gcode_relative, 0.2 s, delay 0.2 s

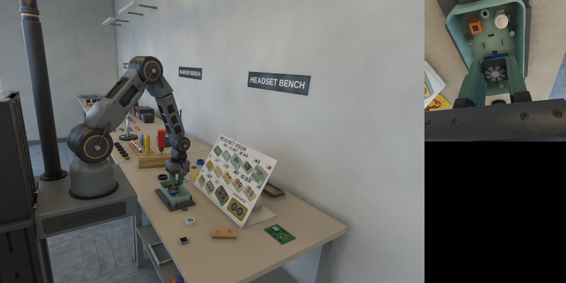R 408 94 97, -5 5 -100, -100 -1 5, 29. Base. Camera -11 -869 610, 51 81 -29, 86 -52 5

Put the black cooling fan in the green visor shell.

G91 G1 X-0.4 Y0.2 Z-19.5 A0.0 B0.0 C0.0 S26.2
